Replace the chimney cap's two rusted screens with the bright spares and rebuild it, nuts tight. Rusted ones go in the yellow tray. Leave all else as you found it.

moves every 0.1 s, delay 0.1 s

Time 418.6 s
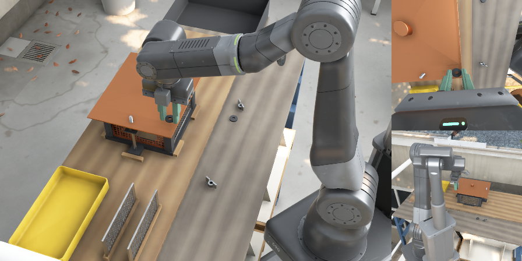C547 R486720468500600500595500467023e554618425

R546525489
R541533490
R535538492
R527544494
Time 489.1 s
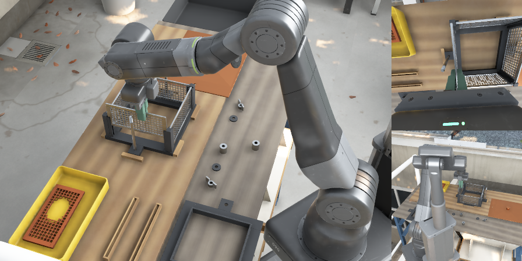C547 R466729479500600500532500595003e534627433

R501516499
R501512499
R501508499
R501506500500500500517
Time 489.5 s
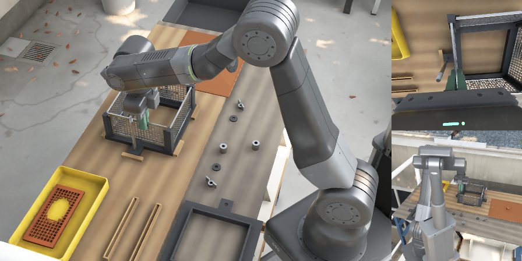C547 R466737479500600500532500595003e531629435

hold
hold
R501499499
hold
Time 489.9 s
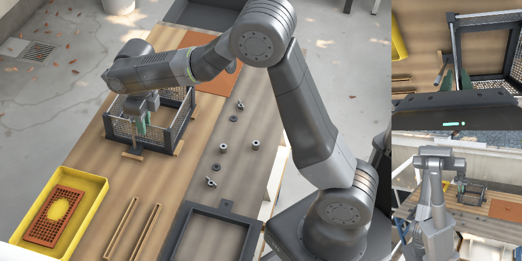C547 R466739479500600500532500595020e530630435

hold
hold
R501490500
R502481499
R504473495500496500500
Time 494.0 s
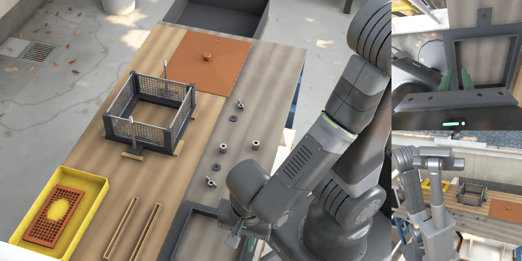C547 R525750398500600500405500532024e575614410

R500515500
R500514500
R501510500
R501507500
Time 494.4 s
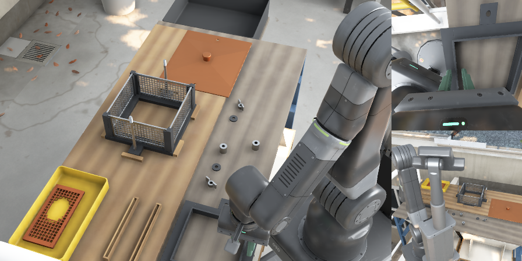C547 R525756398500600500405500532024e568615405

hold
R500501500
hold
R500500500500500500476
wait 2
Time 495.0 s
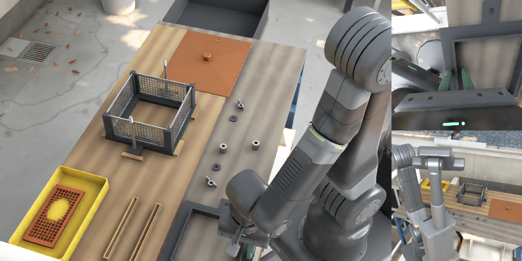C547 R526758398500600500405500532024e565616404

hold
hold
hold
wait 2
R500490500
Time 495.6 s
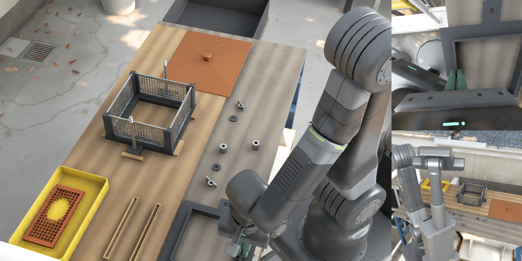C547 R526758398500600500405500532004e565616404

R500479501
R498465505
R496454511
R492451519
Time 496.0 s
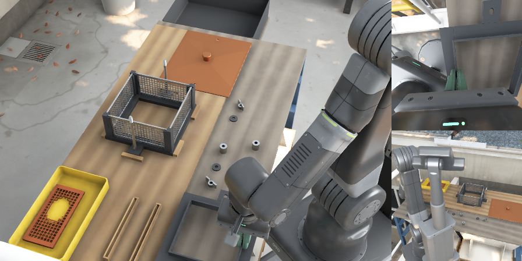C547 R525747400501600500405501532004e575614410

R489454527
R486459534
R483464539
R481471544
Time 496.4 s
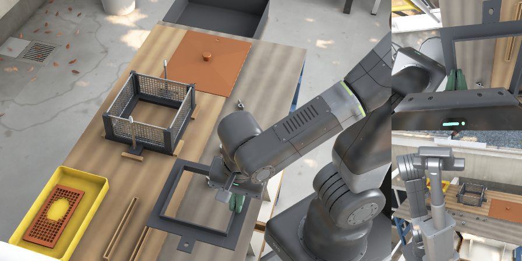C547 R520728412501600499405501532004e593615418

R480476547
R479481549
R479484550
R478487551
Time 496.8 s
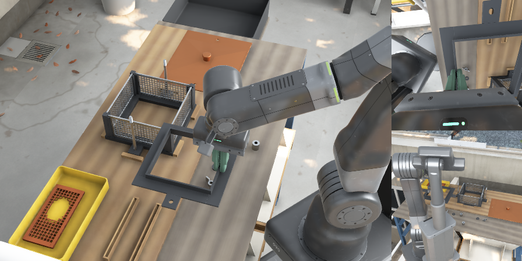C547 R512718432501600499405501532004e591614414

R478490552
R478492552
R478494552
R479495553
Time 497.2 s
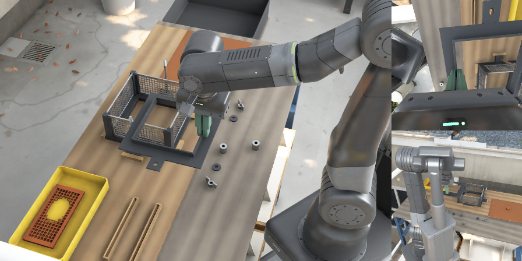C547 R503714454501600499405501532004e578614415

R479497553
R478498552
R478499551
R480501548
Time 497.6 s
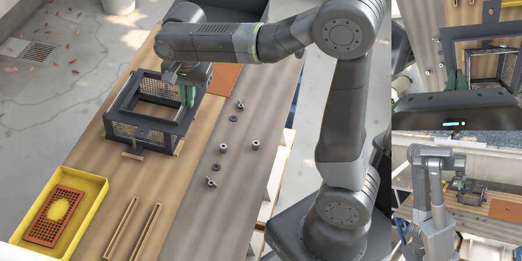C547 R494712477501600499405501532004e562616424

R482503543
R487506533
R491508522
R496509510
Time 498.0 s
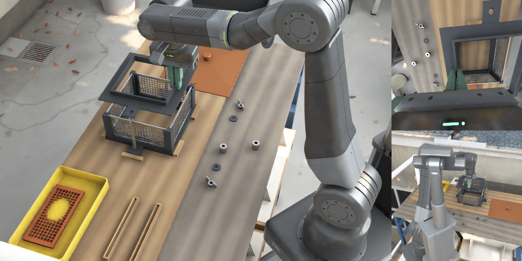C547 R487715494501600499405501532004e550621434

R499508503
R501504500
hold
R500499499
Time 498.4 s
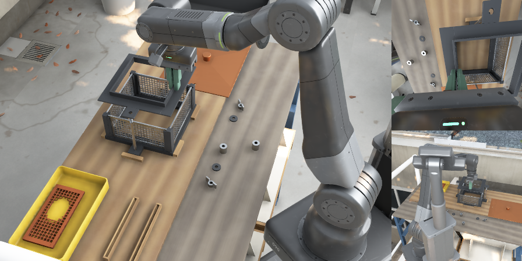C547 R486718496501600500405501532004e547622437

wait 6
R501498499
hold
hold
R501499499
hold
hold
hold
hold
hold
R500504499
R500508500500501501500
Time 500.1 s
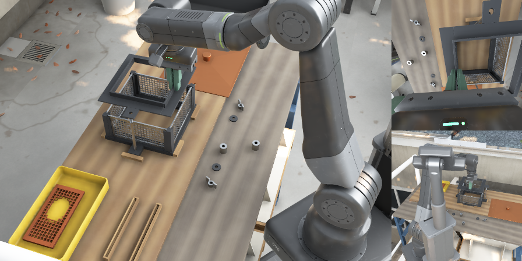C547 R486718496501600500405501532004e547622437

R500509500
R501506499
R501503499
hold
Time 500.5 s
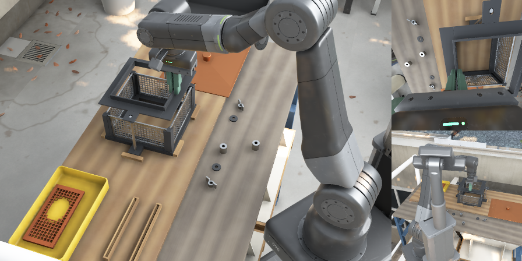C547 R486722496500600500406500533004e546623437

hold
hold
R501504499
R501510499
R500514499
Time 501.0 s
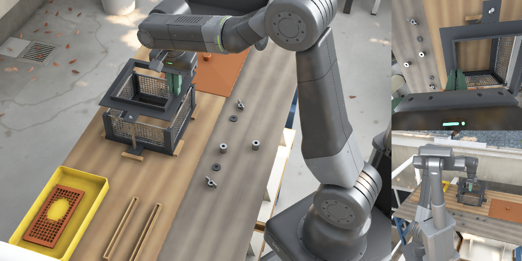C547 R486723496500600500406500533004e546623438

R500515499
R501513499
R501510499
R501507499
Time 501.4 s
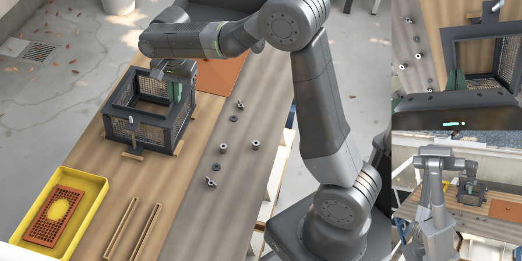C547 R486729496500600500406500533004e543624439

R500505499500500500520
hold
hold
R501500500
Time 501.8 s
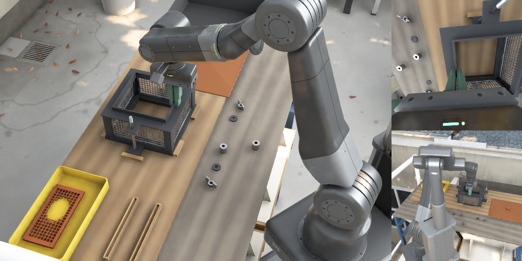C547 R486732496500600499406500533004e542625440

hold
R501500499
hold
hold
hold
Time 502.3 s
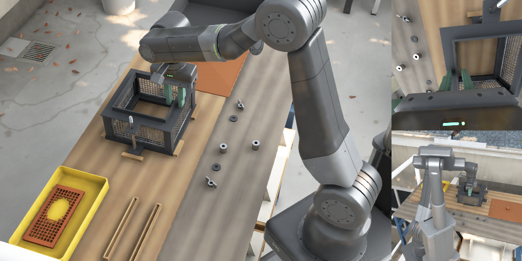C547 R486732496500600500406500533024e542625440

R501490499500501500500
R503482498500503500512
R512481493501511501500
R521485487500520500500
R527491483500526500500
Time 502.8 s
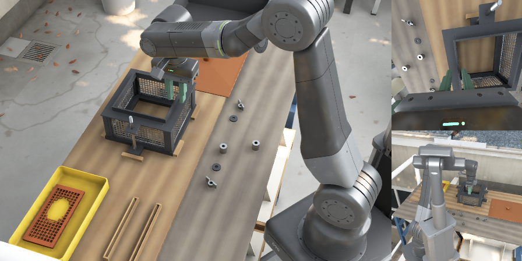C547 R488727495500600500408500540024e546623437

R528497483500528500500
R528501483500528500500
R527504484500528500500
R526507484500528500500
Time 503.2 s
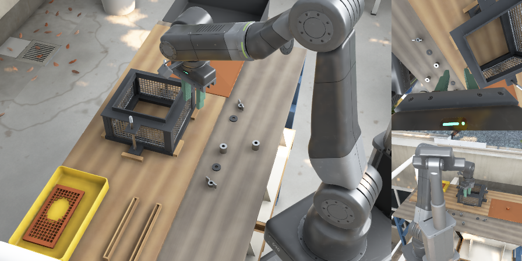C547 R500725488500600500431500573036e556619431

R525509485500528500500
R523513485500528500500
R521517487500528500500
R518521488500528500500
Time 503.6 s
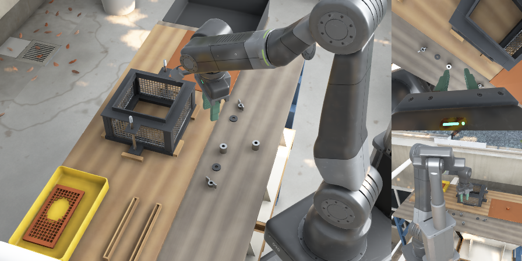C547 R510729481499600500468499595036e563616427

R515525490500527499500
R512528492500526499500
R508529495500525500500
R505525497500520500500
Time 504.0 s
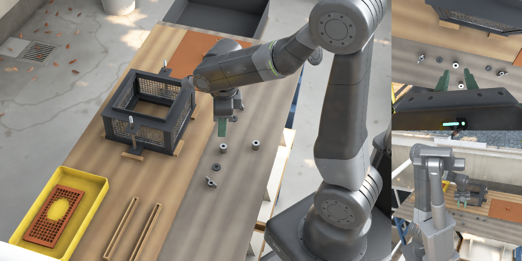C547 R517740477500600501508499600036e562617428

R503519498500515500500
R501513499500509501500
R501509499500504501500
R500504499500502500500
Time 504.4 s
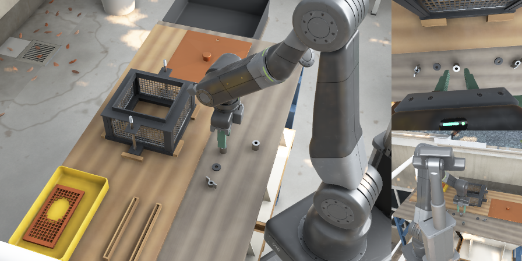C547 R518749477500600500531500595036e556619431

hold
hold
hold
hold
R501506499
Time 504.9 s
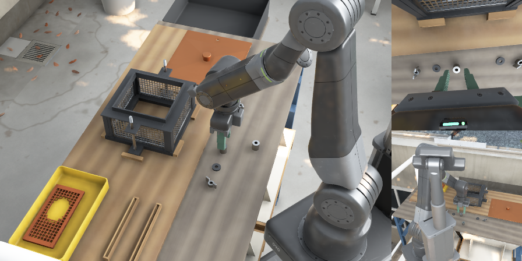C547 R518750477500600500533500594036e555619432

R501512499
R500515499
R500514499
R500511499
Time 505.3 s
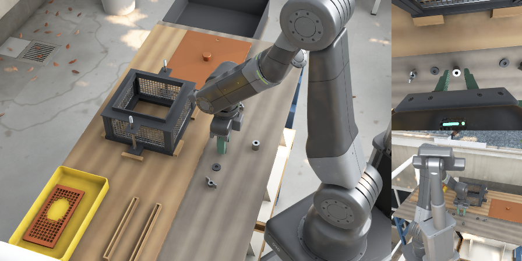C547 R518755477500600500533500594036e552620434

R501507499
hold
R501501499
R500500499
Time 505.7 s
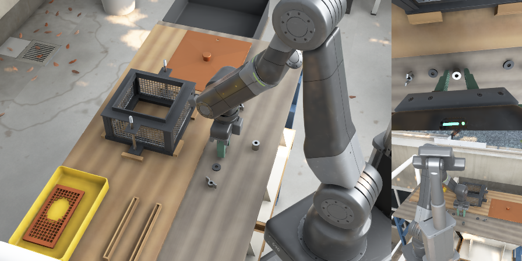C547 R518758477500600500533500594036e549622436

R500500499500500500464
hold
hold
hold
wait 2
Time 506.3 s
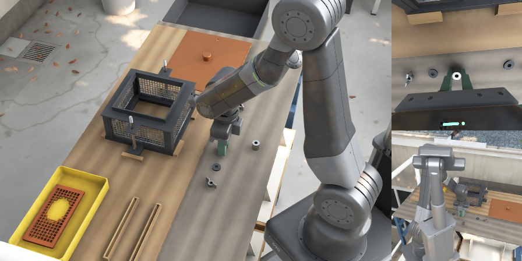C547 R518758477500600500533500594019e549622436

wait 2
R500489499
R500478499
R498465499
R495455499
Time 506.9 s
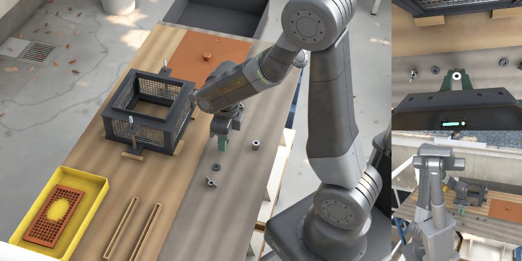C547 R518752476500600500533500594019e552620434

R490448499
R485447499
R478449499
R472453498
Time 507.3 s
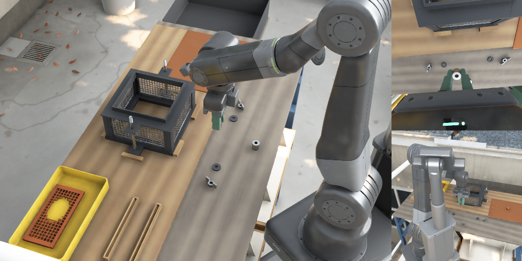C547 R513730476500600500533500594019e565616425

R464459497
R458465497
R453472497
R450478497
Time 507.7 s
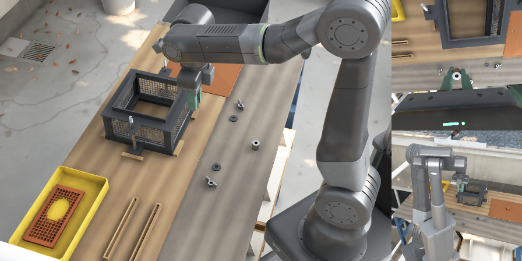C547 R496713475500600500533500594019e564616423

R447485497
R446490497
R448495497
R454499497
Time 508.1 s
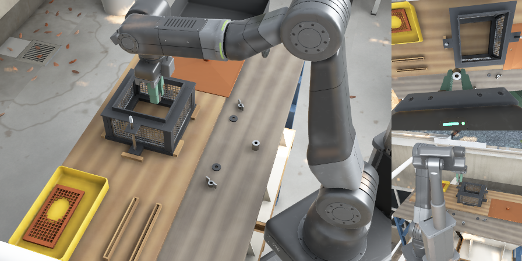C547 R473707474501600500533500594019e550620427

R465504497
R477508498
R489509499
R497508499
